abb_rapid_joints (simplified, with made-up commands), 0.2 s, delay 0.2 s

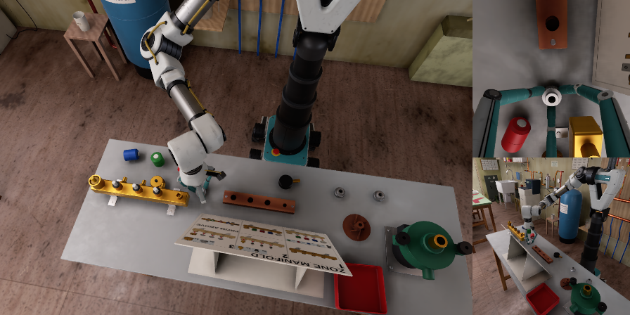R joints 30 45 -45 104 52 -94 73, 512 -298 13, 0 0 -100, 85 -53 -1, 27, tips 0 -19 199, 17 10 199, -18 11 199. Torso joints 471. Base. Camera 825 -108 947, -44 -9 -89, -18 98 -2
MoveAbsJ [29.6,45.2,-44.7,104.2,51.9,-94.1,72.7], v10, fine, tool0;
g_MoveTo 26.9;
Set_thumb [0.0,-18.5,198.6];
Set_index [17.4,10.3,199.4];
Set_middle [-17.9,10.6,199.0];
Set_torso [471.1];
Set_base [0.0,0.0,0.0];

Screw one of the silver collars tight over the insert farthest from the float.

MoveAbsJ [29.9,45.4,-44.3,105.0,52.4,-94.9,73.0], v20, fine, tool0;
g_MoveTo 11.8;
Set_thumb [0.0,-1.3,192.8];
Set_index [-5.6,-3.5,189.8];
Set_middle [4.4,-3.0,190.4];
Set_base [0.1,-0.1,0.0];
